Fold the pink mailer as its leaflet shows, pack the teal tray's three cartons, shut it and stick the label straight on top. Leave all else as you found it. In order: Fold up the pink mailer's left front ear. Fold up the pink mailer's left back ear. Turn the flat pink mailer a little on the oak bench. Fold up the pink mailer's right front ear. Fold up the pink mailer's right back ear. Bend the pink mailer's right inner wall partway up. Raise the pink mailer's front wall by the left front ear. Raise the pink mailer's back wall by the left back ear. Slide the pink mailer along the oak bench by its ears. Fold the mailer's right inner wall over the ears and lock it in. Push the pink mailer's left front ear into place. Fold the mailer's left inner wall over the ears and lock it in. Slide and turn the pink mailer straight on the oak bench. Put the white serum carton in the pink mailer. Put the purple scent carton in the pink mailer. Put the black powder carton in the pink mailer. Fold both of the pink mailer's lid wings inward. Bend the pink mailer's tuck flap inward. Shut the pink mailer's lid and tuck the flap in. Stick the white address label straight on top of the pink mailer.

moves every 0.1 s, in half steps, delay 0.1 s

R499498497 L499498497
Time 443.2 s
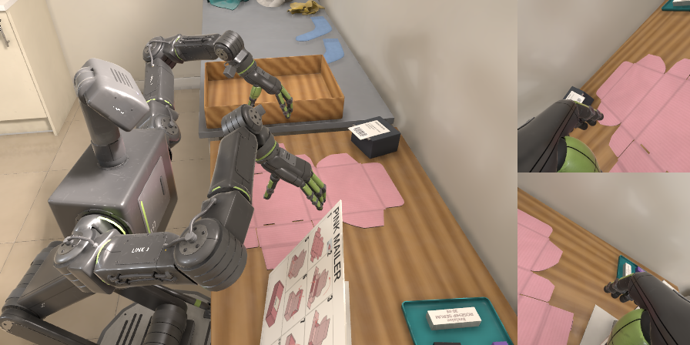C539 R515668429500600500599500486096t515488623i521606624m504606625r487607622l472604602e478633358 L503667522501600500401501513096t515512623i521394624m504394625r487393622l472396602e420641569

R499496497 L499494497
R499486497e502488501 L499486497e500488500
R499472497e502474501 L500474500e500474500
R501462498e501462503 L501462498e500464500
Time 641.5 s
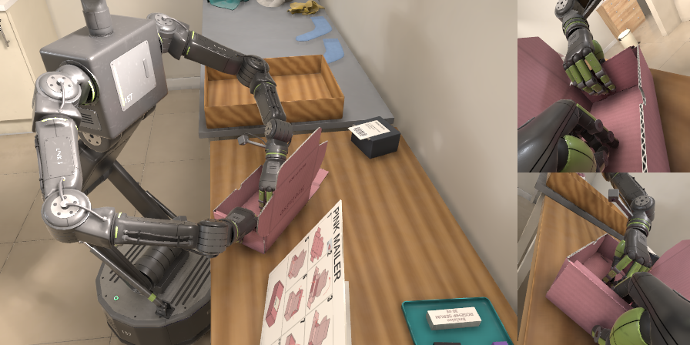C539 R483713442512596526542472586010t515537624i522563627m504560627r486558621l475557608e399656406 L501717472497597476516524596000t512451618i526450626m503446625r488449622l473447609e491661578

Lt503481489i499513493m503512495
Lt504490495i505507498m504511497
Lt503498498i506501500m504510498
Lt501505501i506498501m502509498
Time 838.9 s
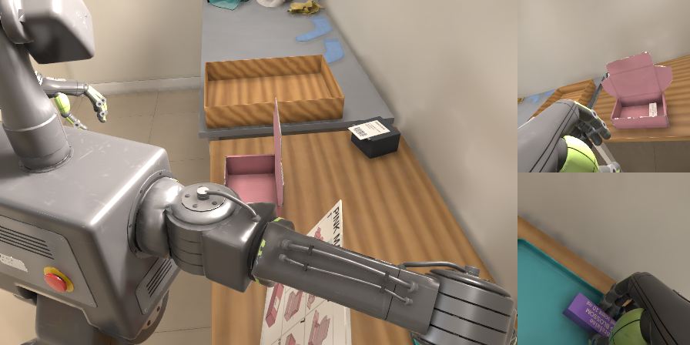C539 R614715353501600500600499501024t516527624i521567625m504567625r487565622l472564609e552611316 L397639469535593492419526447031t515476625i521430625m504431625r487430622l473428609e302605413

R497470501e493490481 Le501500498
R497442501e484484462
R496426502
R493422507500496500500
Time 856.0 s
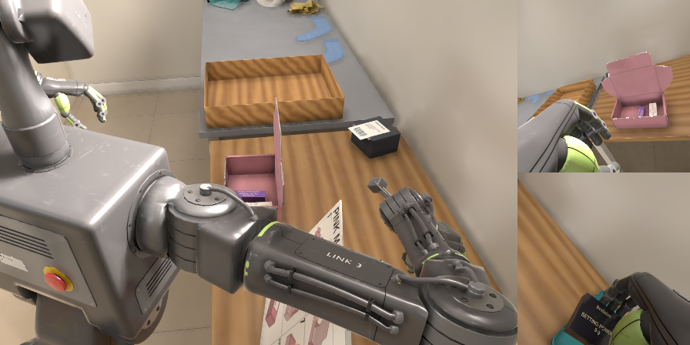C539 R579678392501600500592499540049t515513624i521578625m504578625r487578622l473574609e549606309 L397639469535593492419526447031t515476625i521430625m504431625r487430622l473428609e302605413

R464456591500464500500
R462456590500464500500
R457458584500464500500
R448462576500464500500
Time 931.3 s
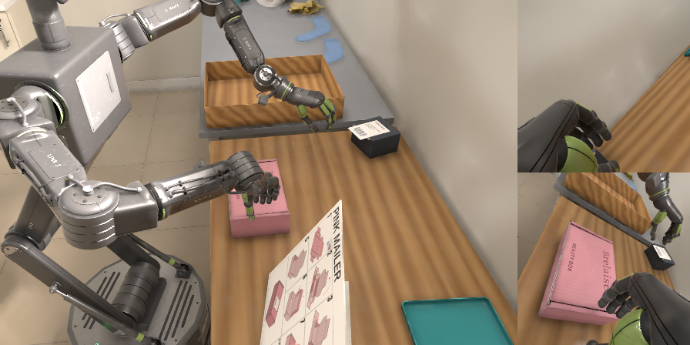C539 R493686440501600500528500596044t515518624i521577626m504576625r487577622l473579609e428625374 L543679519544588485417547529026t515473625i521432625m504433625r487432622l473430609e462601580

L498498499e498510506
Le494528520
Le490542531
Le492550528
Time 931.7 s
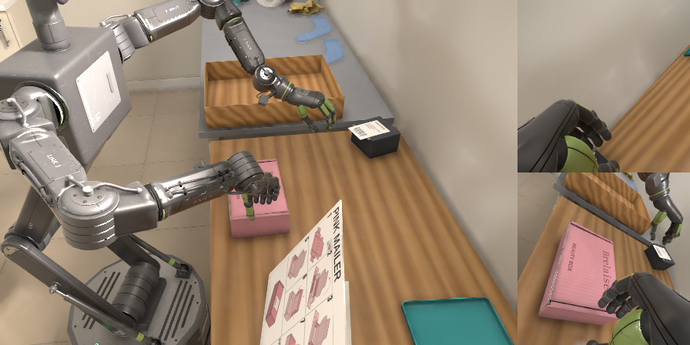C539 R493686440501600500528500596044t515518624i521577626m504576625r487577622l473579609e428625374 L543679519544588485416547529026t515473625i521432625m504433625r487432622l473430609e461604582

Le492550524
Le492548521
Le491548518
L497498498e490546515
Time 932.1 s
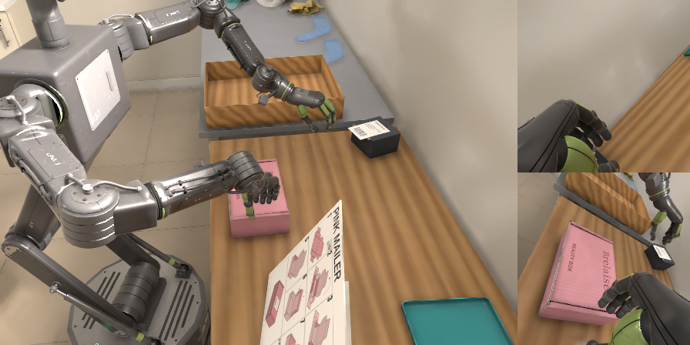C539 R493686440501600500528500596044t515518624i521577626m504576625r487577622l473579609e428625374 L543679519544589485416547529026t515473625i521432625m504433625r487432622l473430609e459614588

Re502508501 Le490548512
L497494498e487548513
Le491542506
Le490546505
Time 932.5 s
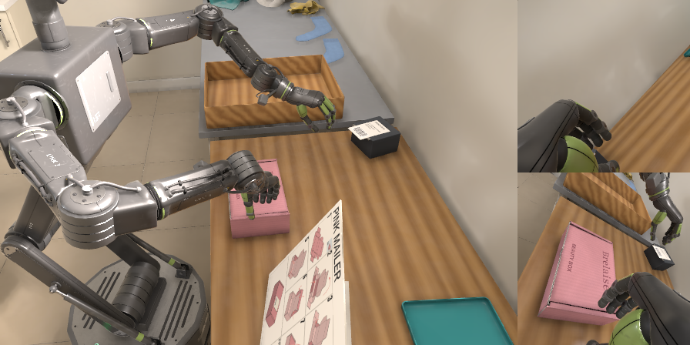C539 R493685440501600500528500596044t515518624i521577626m504576625r487577622l473579609e428625374 L543679519544588485416547529026t515473625i521432625m504433625r487432622l473430609e456624591

Le488550504
Le486550503
Le489548498
Le489548495
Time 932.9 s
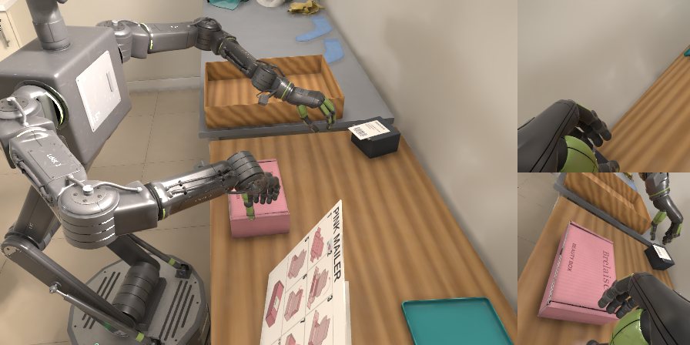C539 R493686440501600500528500596044t515518624i521577626m504576625r487577622l473579609e428625374 L543679520544589485416546529026t515473625i521432625m504433625r487432622l473430609e453634593

L498496496e488550493
Le490548489
L498498499500502500500e490544489
hold
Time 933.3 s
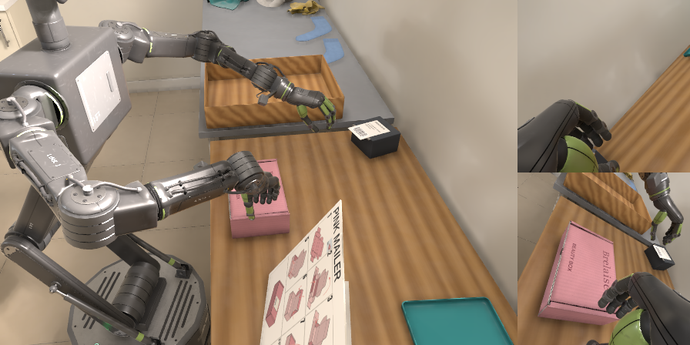C539 R493686440501600500528500596044t515518624i521577626m504576625r487577622l473579609e428625374 L543679519544589485416546529026t515473625i521432625m504433625r487432622l473430609e451644592

hold
hold
hold
L509498508500486493500
L520496520500472488500
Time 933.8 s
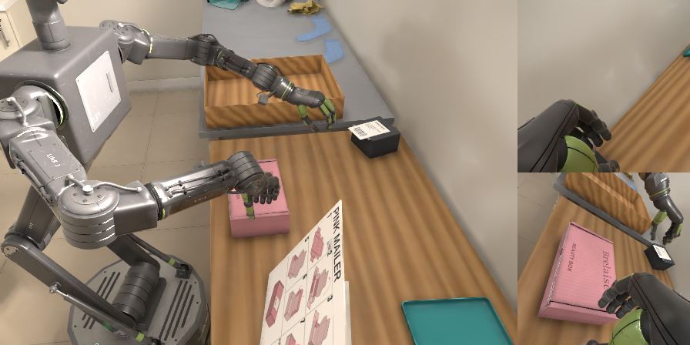C539 R493686440501600500528500596044t515518624i521577626m504576625r487577622l473579609e428625374 L544679520545588485416547529026t515473625i521432625m504433625r487432622l473430609e450647591

L523496524500468486500
L525496525501468484500
L525498525501468487500
L523496524501468487500
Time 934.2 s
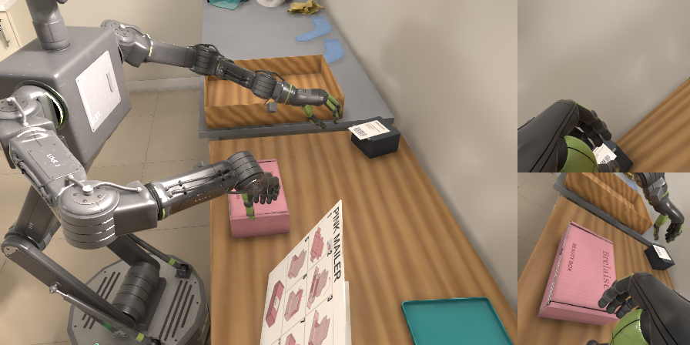C539 R493686440501600500528500596044t515518624i521577626m504576625r487577622l473579609e428625374 L550679525556583497417556508026t515473625i521432625m504433625r487432622l473430609e450654587

L524496522501468484500
L526498523500466486500
L526498523501468487500e517516459
L524504522501468487500e518512457
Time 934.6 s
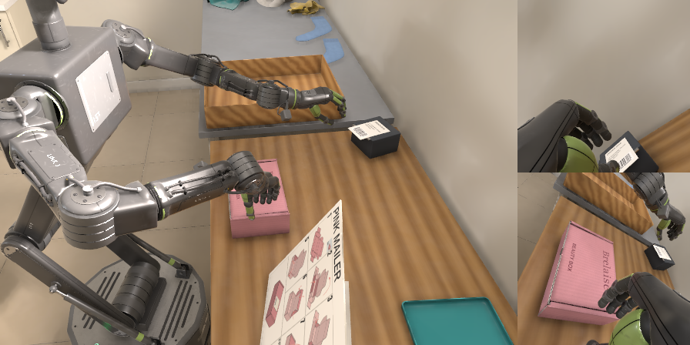C539 R493686440501600500528500596044t515518624i521577626m504576625r487577622l473579609e428625374 L556678531563577512424564488026t515473625i521432625m504433625r487432622l473430609e451660579

L524518522501470487500
L520534520500474488500
L510546511500484493500
L501544503
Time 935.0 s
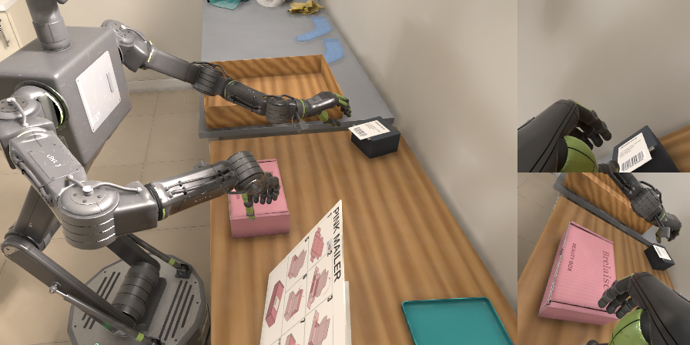C539 R493686440501600500528500596044t515518624i521577626m504576625r487577622l473579609e428625374 L561684536566571525434570474026t515473625i521432625m504433625r487432622l473430609e454664570

L497526501501500498500
hold
L497498501
hold
L500502500
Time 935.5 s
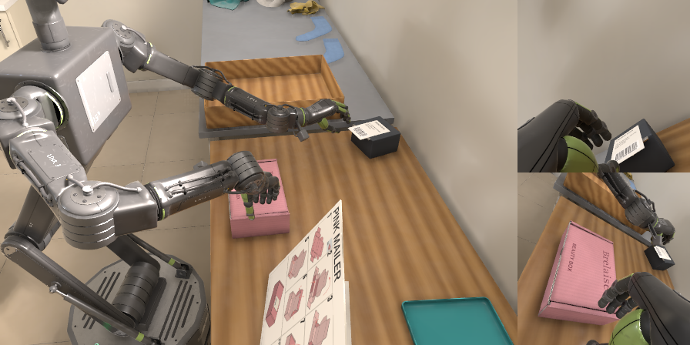C539 R493686440501600500528500596044t515518624i521577626m504576625r487577622l473579609e428625374 L561689536566570526435571474026t515473625i521432625m504433625r487432622l473430609e453666567

L507518504502498494500
L513534506506498487500
L519540507507498485500
L524536510506500487500
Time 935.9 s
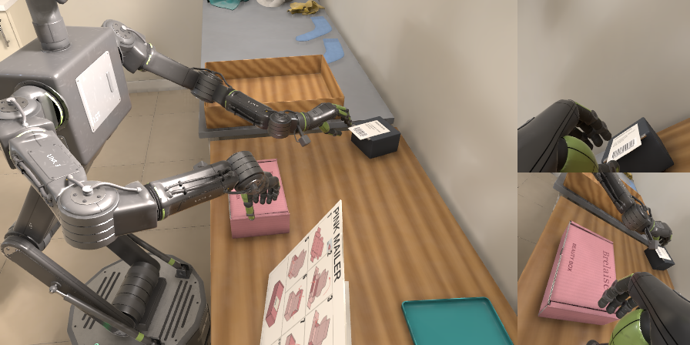C539 R493686440501600500528500596044t515518624i521577626m504576625r487577622l473579609e428625374 L563693537569567528438574475026t515473625i521432625m504433625r487432622l473430609e453668564

L526520512504500490500
L528506513
L528498513
L525498513
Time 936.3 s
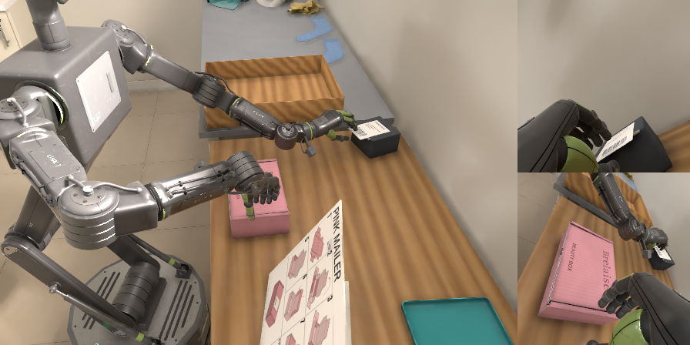C539 R493686440501600500528500596044t515518624i521577626m504576625r487577622l473579609e428625374 L569698540573561530443579477026t515473625i521432625m504433625r487432622l473430609e456667557

L515496507
hold
hold
hold
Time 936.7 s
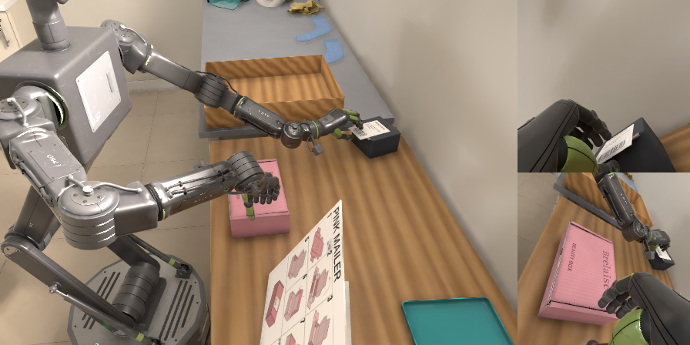C539 R493686440501600500528500596044t515518624i521577626m504576625r487577622l473579609e428625374 L573699541573561530443579477026t515473625i521432625m504433625r487432622l473430609e458665554

hold
L497498501
L499500502t500493500i500505500m500504500r500505500l500505500
L501500503
L501500503t500494500i500505500m500504501r500505500l500505500
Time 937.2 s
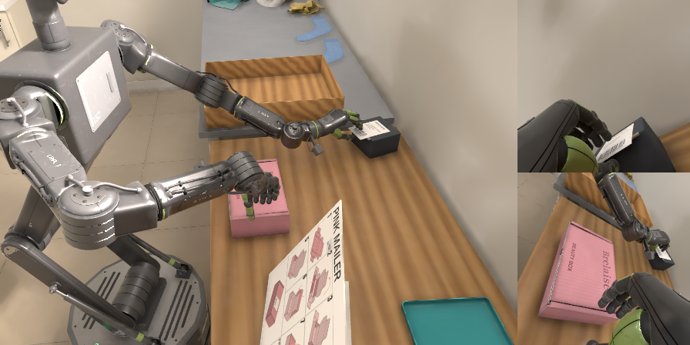C539 R493686440501600500528500596044t515518624i521577626m504576625r487577622l473579609e428625374 L573699541573561530443579477020t515470625i521435625m504435625r487435622l473432609e458665554

Lt500494500i500505500m500504501r500505500l500505500
Lt500495500i500505500m500505500r500505500l500505500
L499496502t500495500i500506500m500506500r500505500l500505500
Lt500495500i500506500m500506500r500505500l500505500
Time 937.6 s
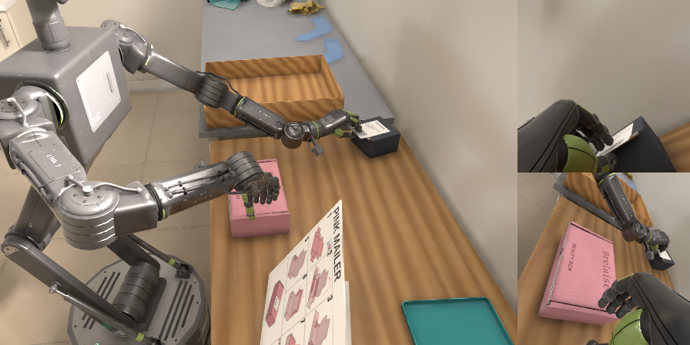C539 R493686440501600500528500596044t515518624i521577626m504576625r487577622l473579609e428625374 L574699542573561530443579477007t515463625i521441626m504440626r487441622l473439609e458665553

L499492502t500495500i500506500m500506500r500505500l500505500
L499490502t500495500i500506500m500506500r500506500l500505500
L501490503t501494498i500503499m500502499r500506500l500506500
L501494503t501489496i499505498m500502498
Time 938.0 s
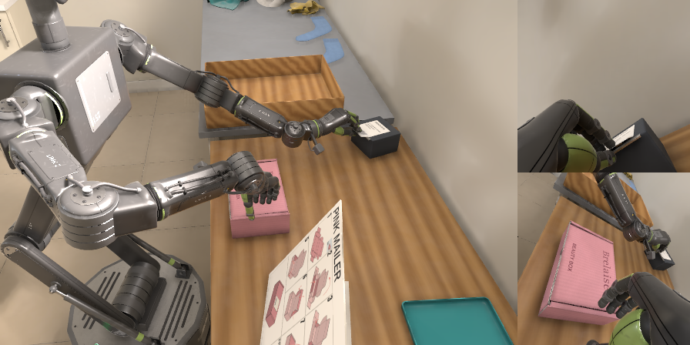C539 R493686440501600500528500596044t515518624i521577626m504576625r487577622l473579609e428625374 L574698542573561530443579477000t515461626i522446627m504446627r487447622l473445609e458665553

Lt502484493i499506496m500503497r501503499
Lt502482493r501503499
Lt502481494i499507497m500504499r501504498l500502500
Lt501483495i499508497
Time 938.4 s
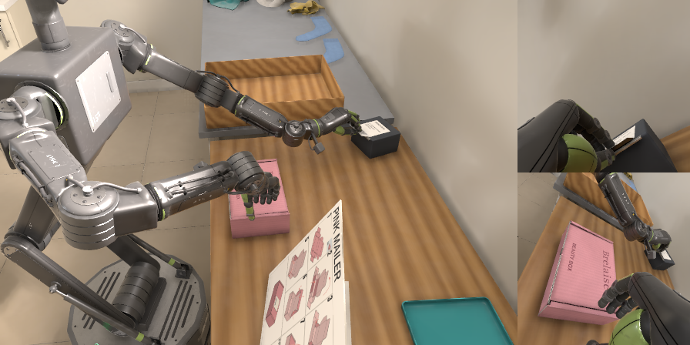C539 R493686440501600500528500596044t515518624i521577626m504576625r487577622l473579609e428625374 L574698542573561530443579477000t515459624i521447625m504446625r487448623l473449609e459665553

hold
L501488503i500509497
L502470504498500503500t502484494m501505498
L504456505497500505500
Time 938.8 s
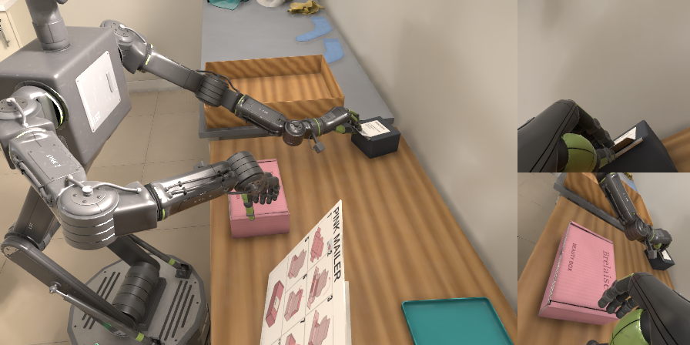C539 R493686440501600500528500596044t515518624i521577626m504576625r487577622l473579609e428625374 L575696542573562530443579477000t515458625i521447626m504447626r488449622l473450609e459665554

L506450506497500505500e510480518
L507448504498500503500e512476515
L510446504498500503500
L510446504497500505500
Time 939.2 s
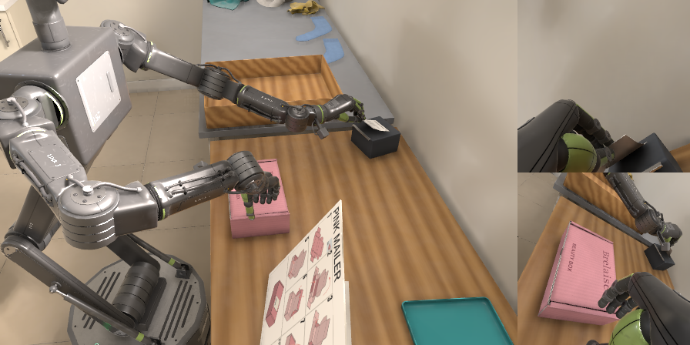C539 R493686440501600500528500596044t515518624i521577626m504576625r487577622l473579609e428625374 L577686543570565529440576475000t515457625i522446626m505446626r488453621l473450609e460661558

L507440504497500505500
L501442503497500508500
L497444501497500508500
L494460498497502505500
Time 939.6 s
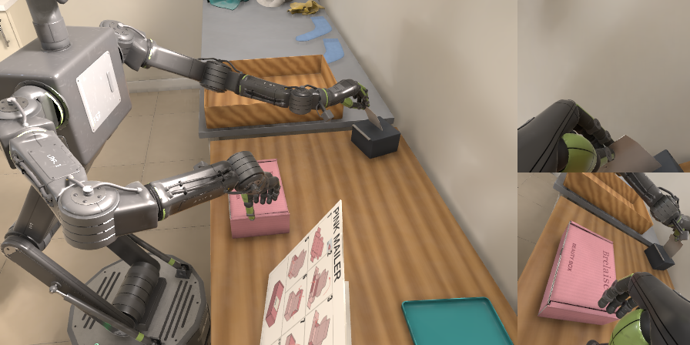C539 R493686440501600500528500596044t515518624i521577626m504576625r487577622l473579609e428625374 L578674544567569528436572474000t515457625i522446626m505446626r488453621l473450609e462657561

L496478500
L497494501t501486495m500506497
hold
hold
